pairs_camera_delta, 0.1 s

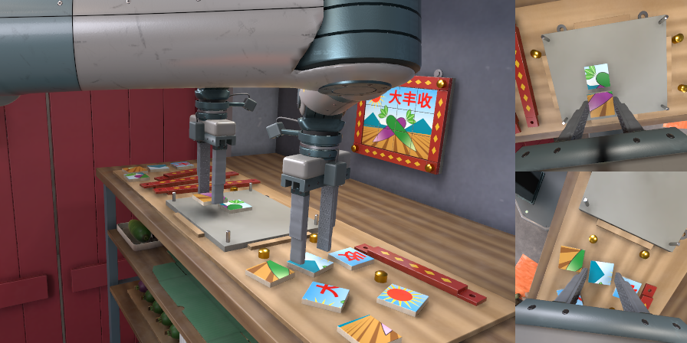R 92 132 760, -4 97 24, 68 -15 72, 65. L -103 49 972, -4 97 24, 53 23 -82, 57. Base. Camera 350, 4 -97 -24

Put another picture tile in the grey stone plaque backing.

R: position x=+0 y=+0 z=+0 | L: position x=+0 y=+4 z=+1 grip=-10 | base forward=+0 left=+0 turn_left=+0.0
